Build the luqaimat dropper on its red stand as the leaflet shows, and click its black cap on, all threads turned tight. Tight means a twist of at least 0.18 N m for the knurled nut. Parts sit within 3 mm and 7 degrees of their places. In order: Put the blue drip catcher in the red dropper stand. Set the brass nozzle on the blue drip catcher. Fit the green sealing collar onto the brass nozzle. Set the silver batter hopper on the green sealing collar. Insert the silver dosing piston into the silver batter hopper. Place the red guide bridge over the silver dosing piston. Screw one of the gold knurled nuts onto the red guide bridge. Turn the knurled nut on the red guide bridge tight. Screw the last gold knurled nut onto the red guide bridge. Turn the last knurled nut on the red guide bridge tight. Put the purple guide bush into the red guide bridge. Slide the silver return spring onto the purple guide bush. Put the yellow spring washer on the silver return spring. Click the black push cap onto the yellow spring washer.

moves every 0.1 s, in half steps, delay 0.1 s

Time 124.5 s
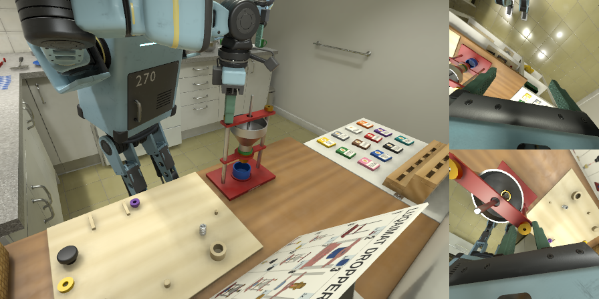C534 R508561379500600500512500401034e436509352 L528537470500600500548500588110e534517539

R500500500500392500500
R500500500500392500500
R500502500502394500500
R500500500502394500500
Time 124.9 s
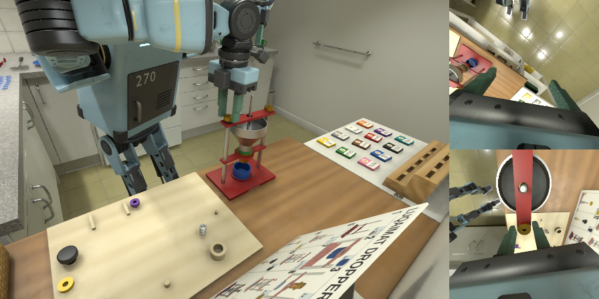C534 R508561379500600500580500440034e436512351 L527537470500600500548500588110e534517539

R500500500500392500500e501512496
R500500500500392500500
R500500500500392500500
R500500500502394500500e500510498
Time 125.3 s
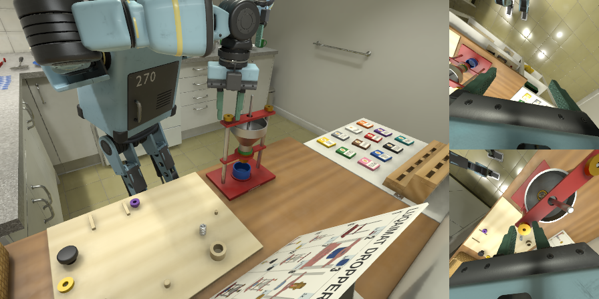C534 R508561379500600500599500517034e437516350 L528537470500600500548500588110e534517539

R500500500502394500500
R502500500500392500500
R500504498500392500500
R500500500500392500500e502508498
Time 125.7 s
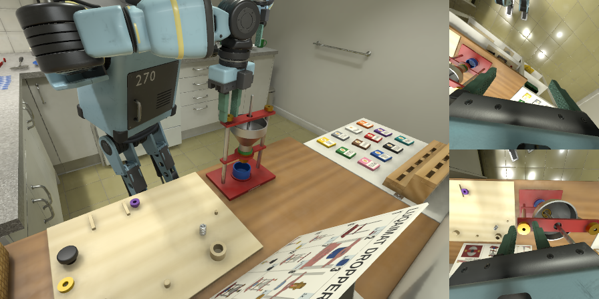C534 R508561379500600500556500583034e437518350 L527537470500600500548500588110e534516539

R500498500500408500486
R500500500500484500500
R500500500500564500500
R500500500500602500500e498486502
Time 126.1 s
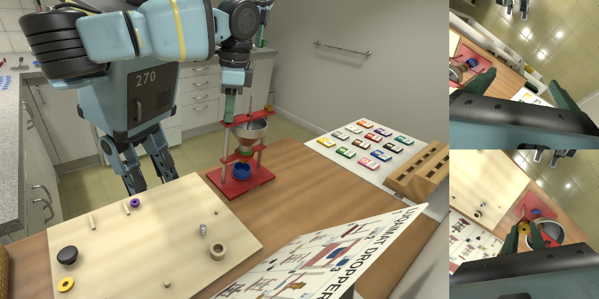C534 R508561379500600500507500600024e438520349 L527537470500600500548500588110e534517539

R500500500500610500500
R500500502500610500494
R500500502500610500500
R500502502500610500500e497484504
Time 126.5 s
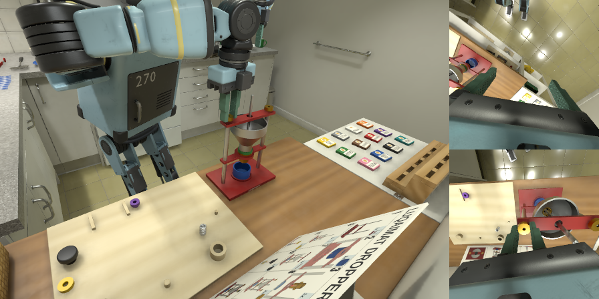C534 R508561379500600500576500565024e437518350 L528537470500600500548500588110e534517539

R500502502500612500500
R500502502500610502500
R500502502500610502500
R500502502500610500500e497482506
